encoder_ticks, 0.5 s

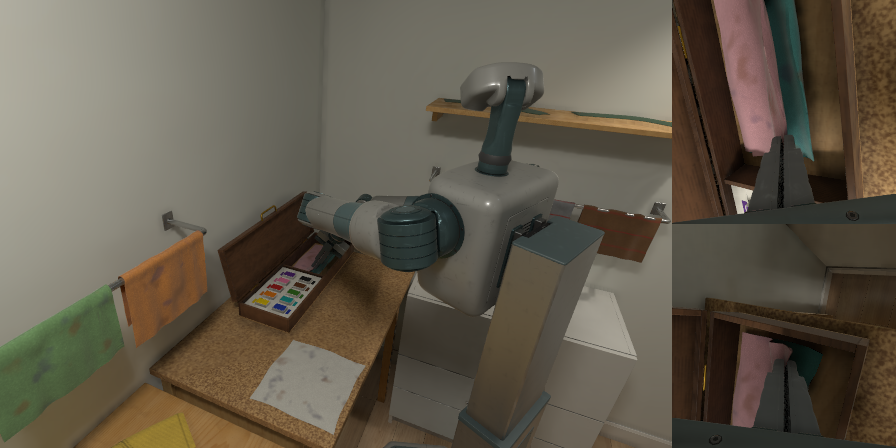R joints 55 30 -65 63 59 -51 -87, 817 -241 53, 44 22 -87, -78 -38 -49, 2. L joints 76 -10 -119 55 61 -66 18, 732 -68 53, 44 21 -87, -79 -38 -48, 2. Torso joints 883. Base. Camera -319 782 910, 66 -60 -44, -65 -75 4
2671,2387,1307,2759,2721,1464,1060,2,2914,1936,693,2674,2747,1298,2254,2,883,0,0,2048

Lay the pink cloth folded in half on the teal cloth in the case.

2649,2405,1308,2783,2713,1481,1068,2,2904,1925,672,2679,2740,1301,2283,2,883,0,0,2048
